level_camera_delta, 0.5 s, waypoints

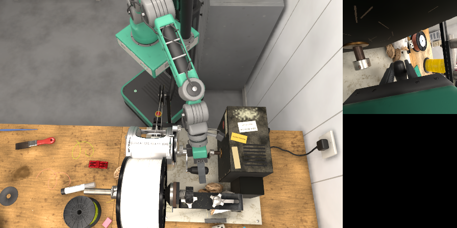R 91 982 145, 11 71 -70, -2 -70 -71, 32. Camera 1069, -2 93 38, 100 2 0

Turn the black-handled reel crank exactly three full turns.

R499431553490500500488
